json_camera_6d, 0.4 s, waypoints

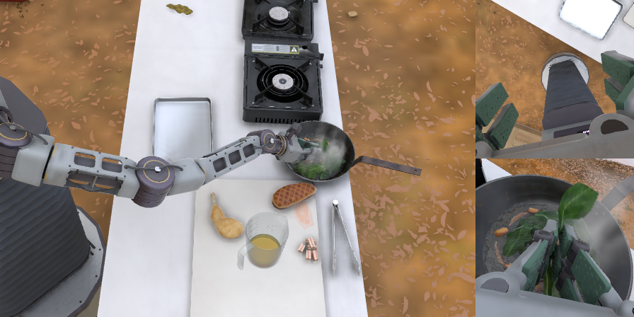R 241 -23 1917, 74 11 66, 35 77 -53, 6. L -383 -508 1566, -4 58 82, 71 59 -38, 112. Camera 1598, 4 -58 -82
{"right": {"position": [0.241, -0.023, 1.917], "rotation": [0.568, -0.626, -0.534, 0.354, 0.772, -0.529], "gripper": 0.006}, "left": {"position": [-0.383, -0.508, 1.566], "rotation": [0.705, -0.562, 0.434, 0.708, 0.594, -0.382], "gripper": 0.112}}

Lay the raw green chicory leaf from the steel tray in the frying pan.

{"right": {"position": [0.240, -0.023, 1.916], "rotation": [0.568, -0.626, -0.534, 0.354, 0.772, -0.529], "gripper": 0.046}, "left": {"position": [-0.383, -0.508, 1.566], "rotation": [0.705, -0.562, 0.433, 0.708, 0.593, -0.382], "gripper": 0.112}}
